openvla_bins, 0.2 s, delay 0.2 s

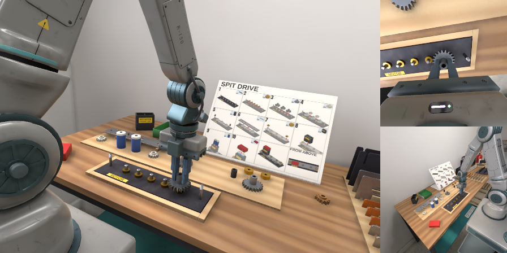R -26 131 584, -8 94 33, 87 22 -43, 18. Base. Camera 1220, 9 -94 -32

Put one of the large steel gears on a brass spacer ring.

128 131 129 128 128 128 22 128 128 128
